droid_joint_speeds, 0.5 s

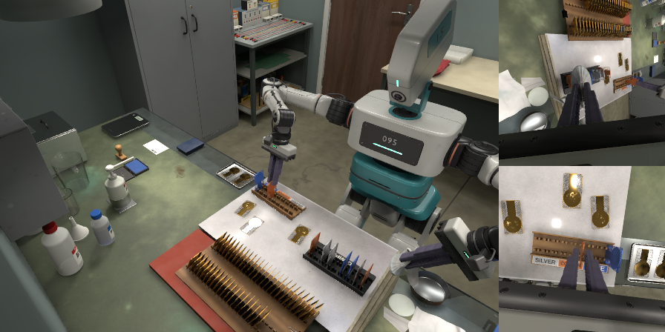R joints 118 85 -108 137 89 -88 56, 348 -327 101, 21 -2 -98, -7 -100 0, 13. L joints 94 61 -72 88 123 -87 34, 495 227 235, 8 -64 -77, 0 -77 64, 10. Torso joints 252. Base. Camera 1140 313 942, -57 -55 -60, -68 73 -3

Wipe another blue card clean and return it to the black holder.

[0.07, -0.04, 0.10, -0.03, 0.14, -0.10, 0.01, 0.90, 0.00, 0.00, 0.00, 0.00, 0.00, 0.00, 0.00, 1.00, 0.000, 0.000, 0.000, 0.000]
